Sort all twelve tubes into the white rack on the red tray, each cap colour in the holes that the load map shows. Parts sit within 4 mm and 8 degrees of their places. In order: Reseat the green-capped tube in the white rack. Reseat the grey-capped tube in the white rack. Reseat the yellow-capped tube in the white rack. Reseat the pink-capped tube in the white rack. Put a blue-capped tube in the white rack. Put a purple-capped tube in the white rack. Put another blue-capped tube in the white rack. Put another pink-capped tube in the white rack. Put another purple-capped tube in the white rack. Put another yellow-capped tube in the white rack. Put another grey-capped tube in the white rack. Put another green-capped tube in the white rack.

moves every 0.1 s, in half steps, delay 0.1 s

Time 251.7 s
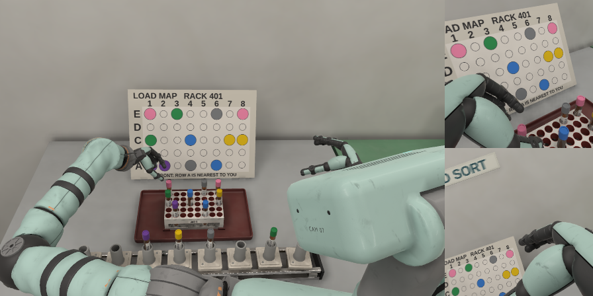C539 R553625404418537544541484590081t513490603i518589604m503590605e624672357 L467674440562578498497499400023t513485604i513436605m506464562e422644348

L490496398500512500500
L490498393500512500500
L489500390500512500500
L490502393499512502500
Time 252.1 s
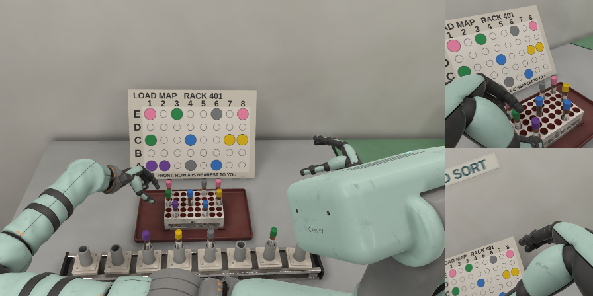C539 R553625404418537544541484590081t513490603i518589604m503590605e624672357 L464674418562578494489501401023t513485604i513436605m506464562e416639329

L490506402497510501500
L491514415498508499500
L494522443
L496524468498504499500
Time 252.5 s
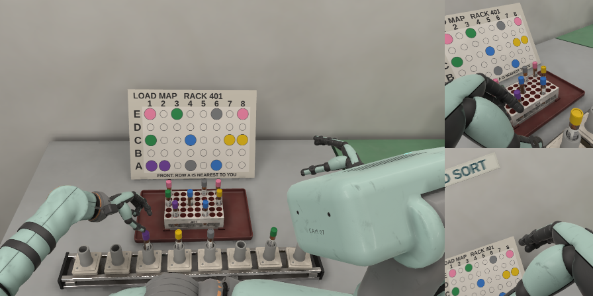C539 R553625404418537544541484590081t513490603i518589604m503590605e625672357 L462676398561579490484500401023t513485604i513436605m506464562e415641310

L497514486
hold
hold
hold
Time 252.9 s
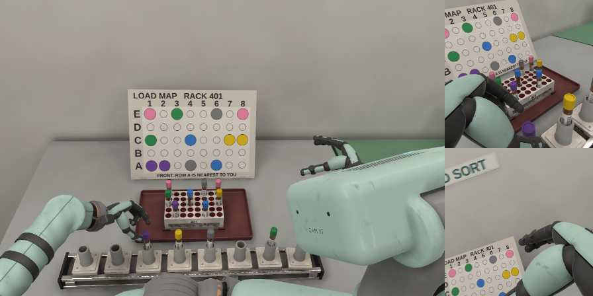C539 R553625404418537544541484590081t513490603i518589604m503590605e624672357 L462679396561579489482500402023t513485604i513436605m506464562e416643306

L503514497t500497500i500502500
L503528499t500495500i500504500
L503518499t500495500i500504500
L503504499t500495500i500504500
